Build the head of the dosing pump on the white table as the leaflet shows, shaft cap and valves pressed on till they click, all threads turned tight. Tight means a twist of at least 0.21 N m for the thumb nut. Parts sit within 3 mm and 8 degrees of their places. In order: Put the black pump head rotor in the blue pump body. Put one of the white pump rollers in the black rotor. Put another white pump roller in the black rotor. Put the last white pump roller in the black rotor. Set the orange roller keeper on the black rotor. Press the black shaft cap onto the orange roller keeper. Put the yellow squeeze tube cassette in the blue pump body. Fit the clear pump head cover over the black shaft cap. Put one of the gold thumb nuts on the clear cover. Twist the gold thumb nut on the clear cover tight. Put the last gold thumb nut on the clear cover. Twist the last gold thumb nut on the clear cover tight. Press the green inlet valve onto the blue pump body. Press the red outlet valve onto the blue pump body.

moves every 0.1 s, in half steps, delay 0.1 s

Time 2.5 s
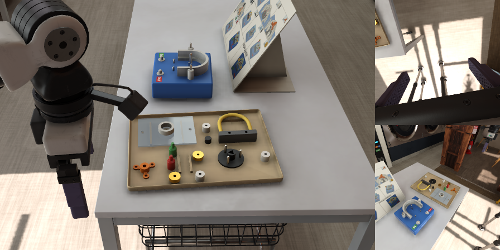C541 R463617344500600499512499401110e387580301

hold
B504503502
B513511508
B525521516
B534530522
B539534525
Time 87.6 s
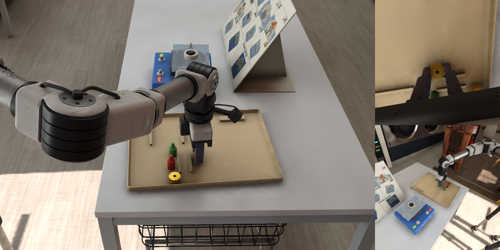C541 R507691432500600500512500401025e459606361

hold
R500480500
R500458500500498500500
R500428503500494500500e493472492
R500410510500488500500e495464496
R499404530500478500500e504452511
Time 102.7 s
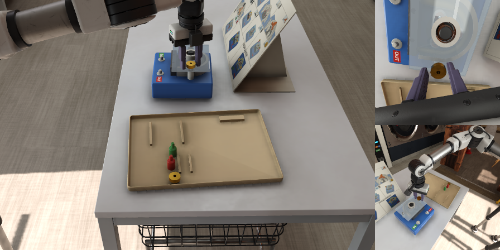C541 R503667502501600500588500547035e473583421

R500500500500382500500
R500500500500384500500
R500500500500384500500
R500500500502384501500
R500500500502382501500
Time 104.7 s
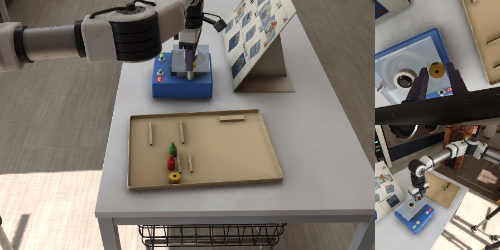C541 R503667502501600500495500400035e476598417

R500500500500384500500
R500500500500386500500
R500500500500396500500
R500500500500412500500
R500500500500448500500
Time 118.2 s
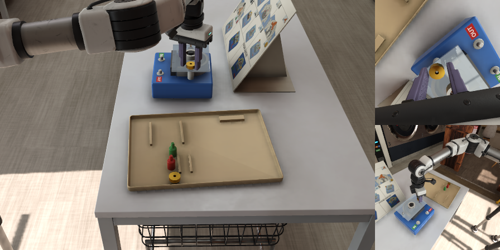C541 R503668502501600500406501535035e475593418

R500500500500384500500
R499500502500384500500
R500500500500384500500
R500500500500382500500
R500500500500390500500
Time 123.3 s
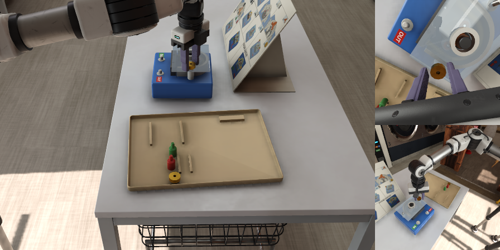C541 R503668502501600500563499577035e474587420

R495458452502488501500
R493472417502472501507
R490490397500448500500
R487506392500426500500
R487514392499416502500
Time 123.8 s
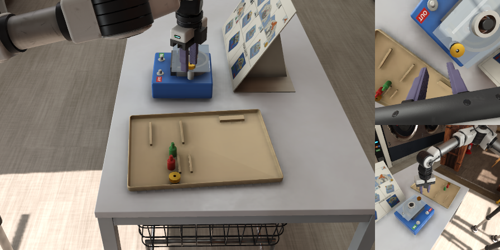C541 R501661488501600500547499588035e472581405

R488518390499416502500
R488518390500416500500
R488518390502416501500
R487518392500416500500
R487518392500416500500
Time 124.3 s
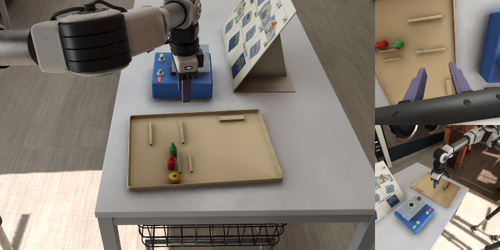C541 R498665459501600500474500596042e465583378

R487518392500414500500
R488518390500414500500
R487522392500416500500
R489528396500416500500
R490536407500414500500
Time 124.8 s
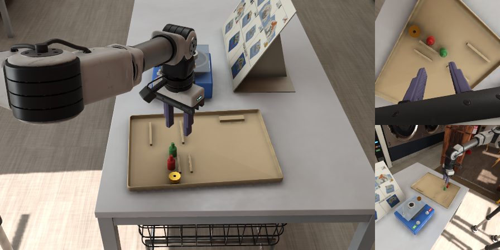C541 R495670431501600500415500552042e452586355

R492542421500418500500
R493540451500434500500
R498532478500454500500
R499518494500474500500
R500506497
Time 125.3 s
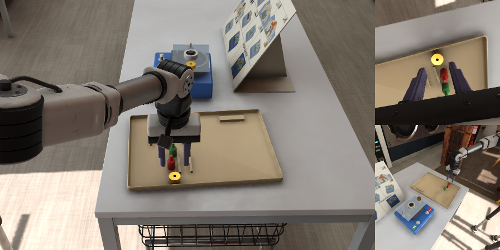C541 R493679414500600501400500492042e442592345

hold
hold
hold
R500518500
R497536500e504528498
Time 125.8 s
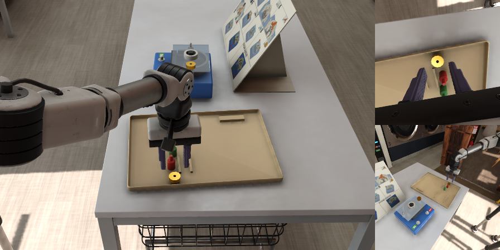C541 R493680413500600500401500487042e442592345

R497544500
R498542499
R500532500
R500522500
R500510500
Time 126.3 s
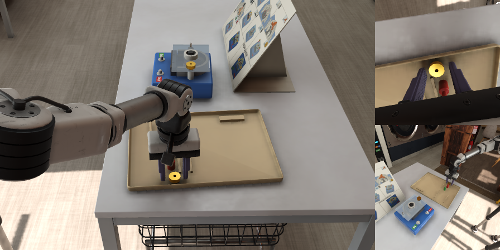C541 R493690413500600500401500487042e444598345

R500504500
hold
R500500500500500500460
R500500500500500500460
R500500500500500500460
R500500500500500500460
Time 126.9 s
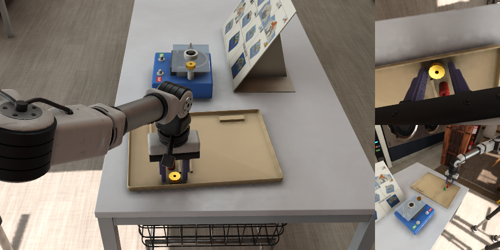C541 R493691413500600500401500487032e444599345

hold
hold
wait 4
R500478500
R500454500500498500500
R502424504500490500500
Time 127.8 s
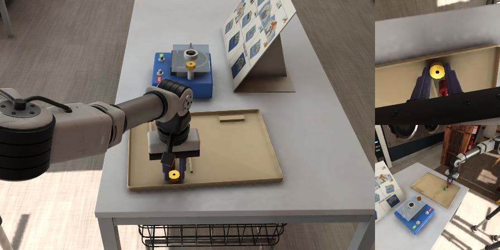C541 R493688413500600500401500487025e444598345

R501406511500480500500
R503402531500464500500
R506410553500450500500
R508432579500442500500
R509454594500442500500
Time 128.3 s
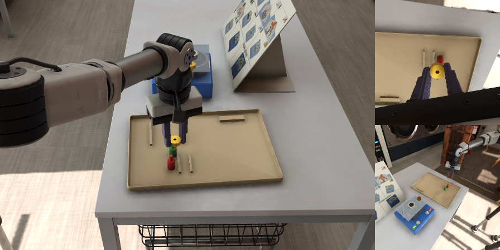C541 R494665422500600500409500459025e444587347

R510474606500442500500
R509486610500442500500
R509496610500442500500
R510498611501442498500
R510498611501442498500
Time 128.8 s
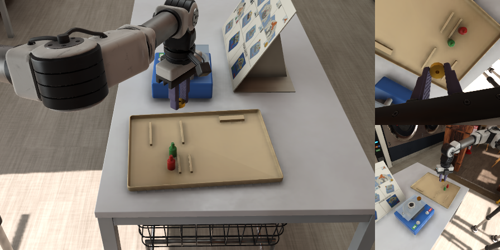C541 R496660449500600500442499419025e460586366

R510498611501442498500
R509498610501442498500
R509498610501442498500
R509496610500442500500
R510496611500442500500
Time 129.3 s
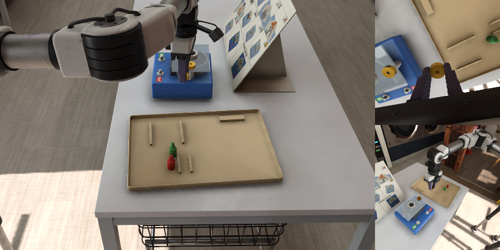C541 R498660478500600500491500400025e471590390

R510498611501442498500
R509498610501442498500
R509498610501442498500
R510498611501442498500
R510498611501442498500
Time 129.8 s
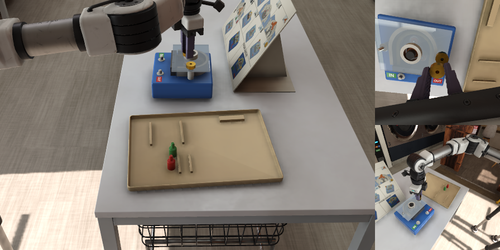C541 R501659507500600500542500409025e475594418

R510500608500442497500
R509504600500442497500
R509510587501444498500
R506518556501456498500
R504524524501470498500
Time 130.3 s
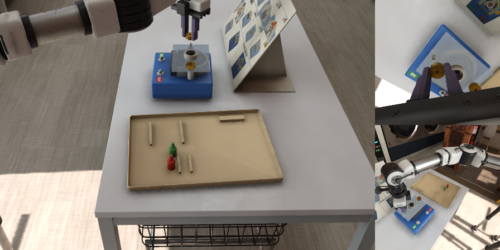C541 R502660533500600500581500441025e469599447

R505518504501484498500
R503506500
hold
hold
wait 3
R500508500500504500500
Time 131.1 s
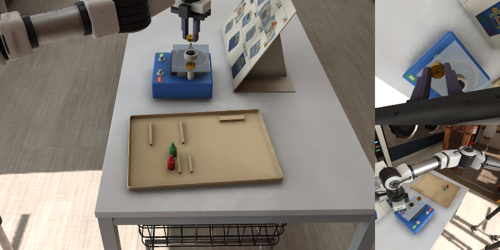C541 R503663534501600500587499450025e468601451

R500514500500508500500
R500518500500508500500
R500514500
R500512500
R500510500
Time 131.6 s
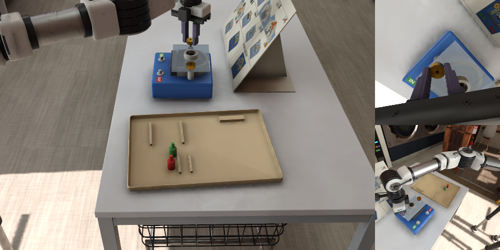C541 R503666534501600500584499446025e468602451

hold
hold
R500504500500546500500
R500504500500592500500
R500504500500616500500
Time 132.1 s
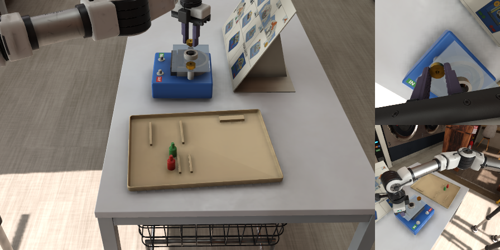C541 R503666534501600500578499437025e468603451

R500504500500618500500
R500504500500618500500
R500504500500618500500
R500504500500618500500
R501504498500618500500
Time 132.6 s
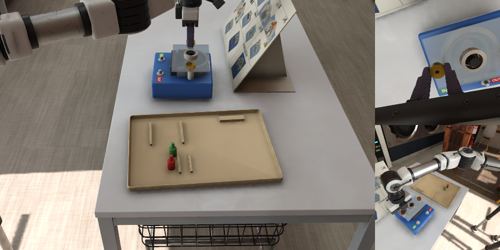C541 R503666535501600500486500401025e468602451

R501504498500618500500
R500504497498618499500
R500504497498618499500
R500504497500618500500
R500504497500618500500
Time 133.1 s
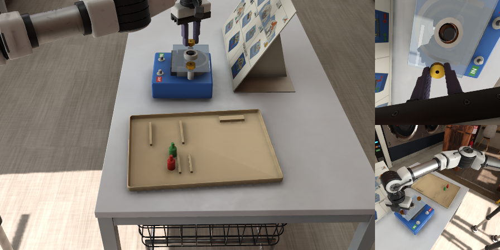C541 R503666535501600500408501462025e468601451

R500504497497618500500
R500504497499618502500
R498504496500618500500
R498504496497618500500
R497504497499618502500
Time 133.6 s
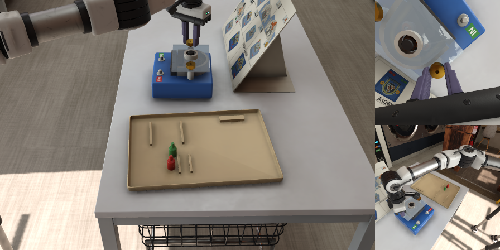C541 R503666535501600501421500561025e468600451

R497504497499618502500
R497502497499618502500
R497502497499618502500
R497502497499618502500
R497502497499618502500
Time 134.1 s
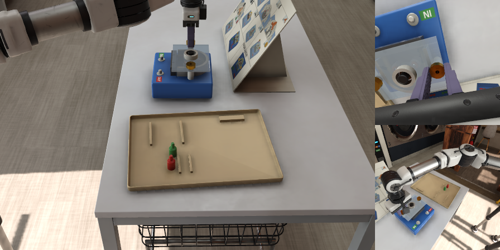C541 R503666535501600500513499599025e468598452

R498502499499618502500
R497502500499618502500
R497502500499616502500
R497502500500604500500
R498502499500586500510
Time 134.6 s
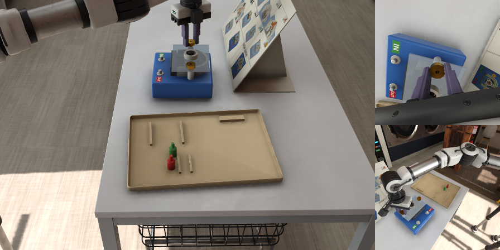C541 R503667534501600500592499539025e467596452

R498502499499552502500
hold
hold
R500500500500500500500
hold
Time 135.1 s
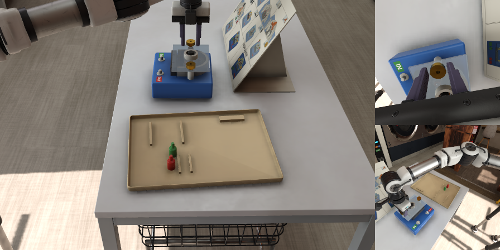C541 R503667534501600500600499499035e467595453

R502500501500492500500
R502500501502454501500
R500500500502412501500
R500500500500388500500
R500500500500384500500
R499500502500384500500
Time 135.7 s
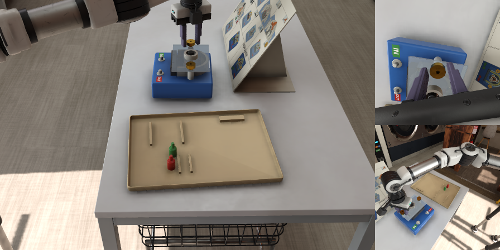C541 R503667534501600500587500549035e467597452

R501500498500384500500
R500500500500382500500
R500500500502382501500
R500502500502384501500
R500502500500384500500
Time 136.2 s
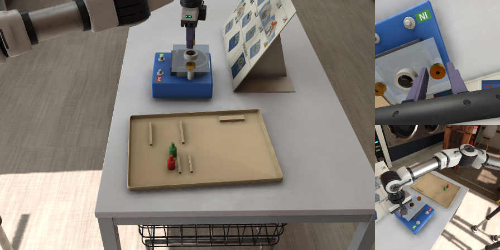C541 R503667534500600500501500600035e467598452

R500500500500384500500
R500500500500384500500
R500500500502384501500
R500500500502384501500
R500500500500384500500
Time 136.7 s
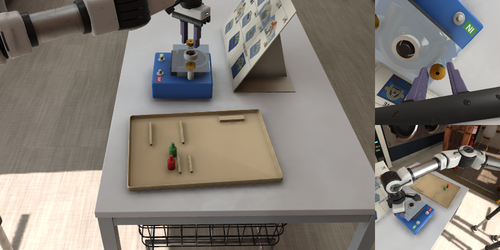C541 R503667534500600500415500552035e468600452

R500500500500382500500
R500500500500382500500
R500500500502384501500
R500500500502384501500
R501500498500384500500
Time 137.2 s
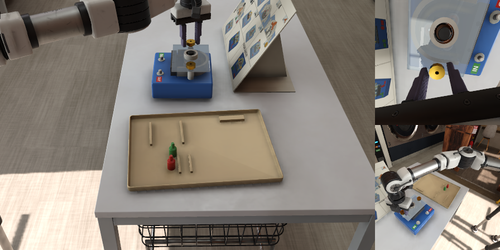C541 R503667534501600500412500452035e468601451

R501500498500384500500
R500500500500384500500
R500500500500384500500
R499500502500384500500
R500500500500382500500
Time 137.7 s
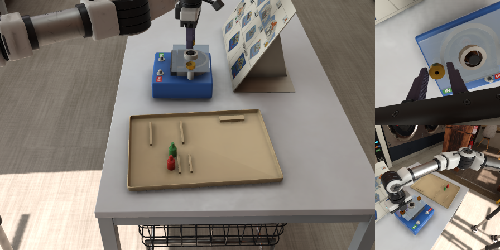C541 R503667534501600500497500400035e468602451

R500500500500384500500
R500500500500396500500
R499500502500414500500
R500500500500448500500
R500500500
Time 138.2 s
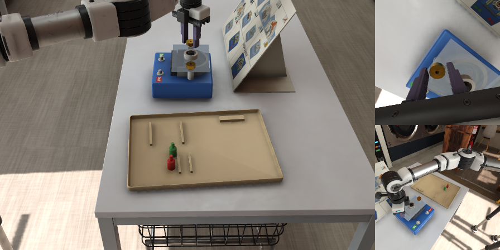C541 R503667534501600500579499439035e468603451

hold
R500500500499500502465
R500500500
hold
hold
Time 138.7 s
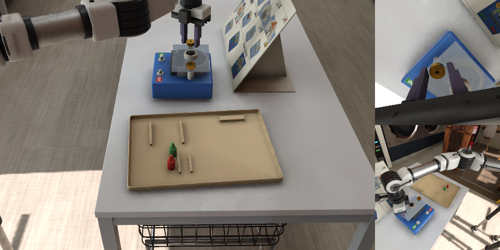C541 R503667534500600500584499446035e468603451

hold
hold
hold
hold
R500500500500546500500
R500500500500594500500
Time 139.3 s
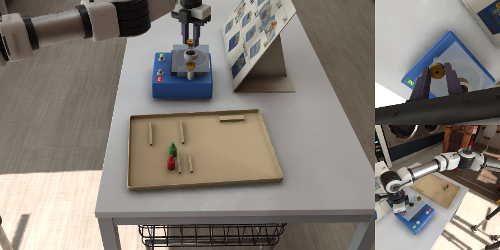C541 R503667534500600500583499444027e468603451

R500500500500616500500
R500500500500616500500
R500500500498616499500
R500500500498616499500
R500500500498616499500
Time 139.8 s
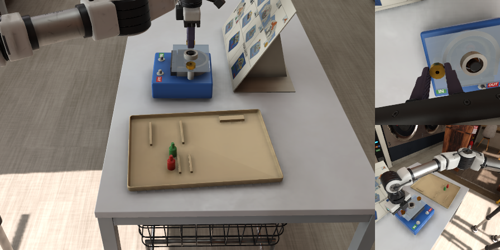C541 R503667535500600500496500400027e468603451

R501500498498616499500
R501500498498618499500
R500500497500618500500
R500500497500616500500
R500500497497616500500
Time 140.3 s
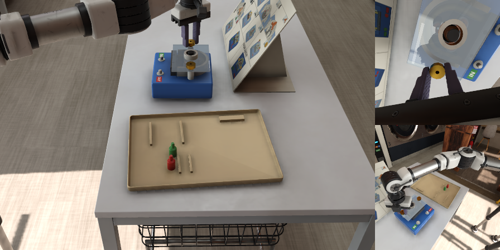C541 R503667535500600501412501453027e468602451

R500500497497616500500
R500500497498618499500
R500500497500618500500
R498500499499616502500
R498500499499616502500
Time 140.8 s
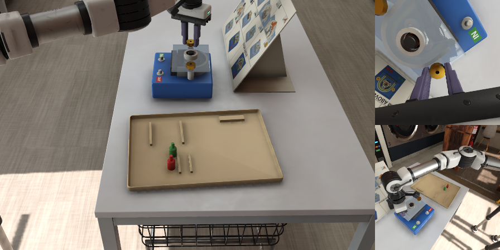C541 R503667535501600501415500553026e468601451

R498500499499616502500
R497500497500618500500
R497500497500618500500
R498500499499616502500
R501500498497616500500e493486505
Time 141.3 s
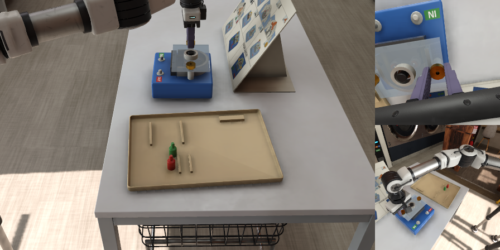C541 R503667535501600501503499600025e468599451

R501500498497616500500
R500500497497616500500
R500500497498616499500
R500500497498616499500
R500500497499606502500
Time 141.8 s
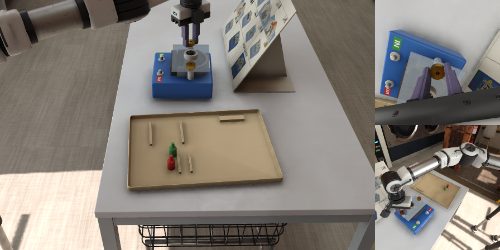C541 R503667535501600501587499548025e467596452

R500500497499588502510
R500500497497554500500
hold
R498500499
R500500500500492500500
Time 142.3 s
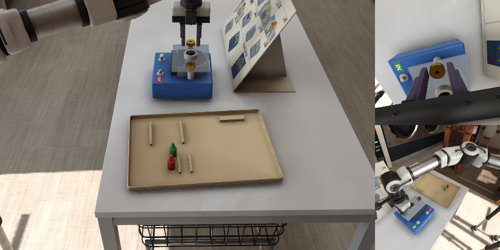C541 R503667534501600500600499498035e467595453

R500500500500454500500
R500500500502412501500
R499500502502388501500
R499500502500384500500
R500500500500382500500
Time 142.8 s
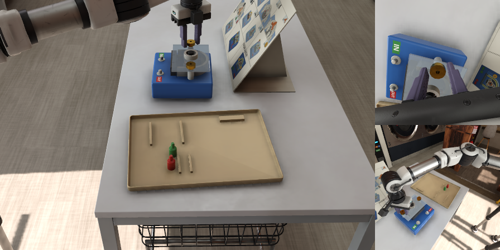C541 R503667534500600500582500557035e467596452

R500500500500382500500
R501502498500384500500
R500500500500384500500
R499500502502384501500
R500500500502384501500
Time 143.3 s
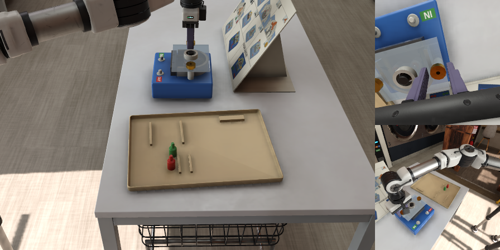C541 R503667534501600500492500600035e467598452

R500500500500384500500
R500500500500384500500
R500500500500382500500
R500500500500382500500
R500500500502384501500
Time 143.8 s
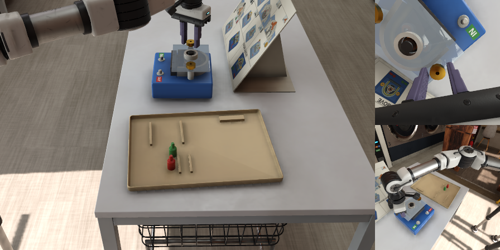C541 R503667534501600500410501543035e468600452

R500500500502384501500
R501500498500384500500
R500500500500384500500
R500500500500384500500
R500500500502384501500
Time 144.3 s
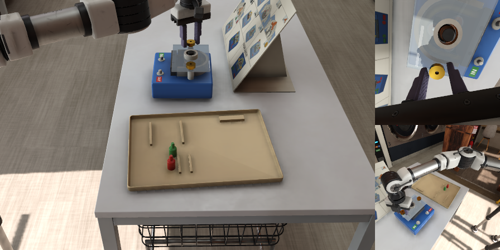C541 R503667534501600500417500444035e468602451

R500500500500384500500
R500500500500384500500
R499500502500382500500
R500500500500382500500
R500500500500384500500
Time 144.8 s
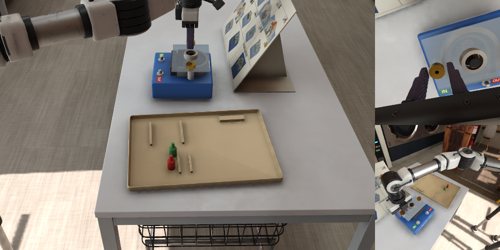C541 R503667534501600500507500400035e468603451

R500500500500386500500
R500500500500396500500
R500500500500414500500
R500500500499448502500
hold
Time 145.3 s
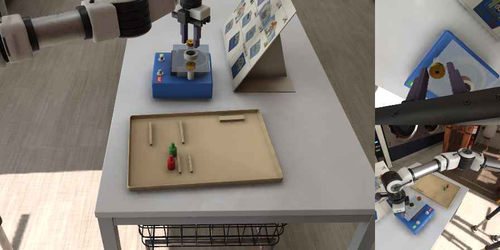C541 R503667534501600500582499442035e468603451

R500500500500496500500
R500500500500500500465
hold
hold
hold
